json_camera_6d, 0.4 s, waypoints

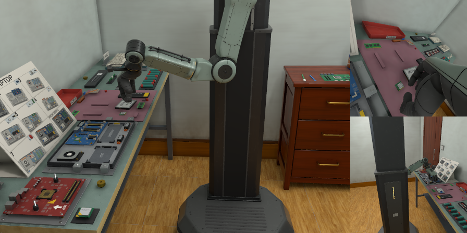R -206 -65 1474, 1 93 37, -36 -34 87, 9, tips 22 36 128, 24 76 130, 8 52 89, -13 49 79. Base. Camera 618, -4 -91 -41
{"arm": {"position": [-0.206, -0.065, 1.474], "rotation": [-0.933, 0.142, -0.329, -0.358, -0.343, 0.868], "gripper": 0.009, "thumb": [0.022, 0.036, 0.128], "index": [0.024, 0.076, 0.130], "middle": [0.008, 0.052, 0.089], "ring": [-0.013, 0.049, 0.079]}, "base": [0.000, 0.000, 0.000]}

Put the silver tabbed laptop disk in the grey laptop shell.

{"arm": {"position": [-0.208, -0.113, 1.558], "rotation": [-0.997, -0.009, 0.070, 0.068, -0.402, 0.913], "gripper": 0.007, "thumb": [0.023, 0.038, 0.129], "index": [0.024, 0.074, 0.130], "middle": [0.008, 0.052, 0.089], "ring": [-0.013, 0.049, 0.080]}, "base": [0.000, 0.000, 0.000]}
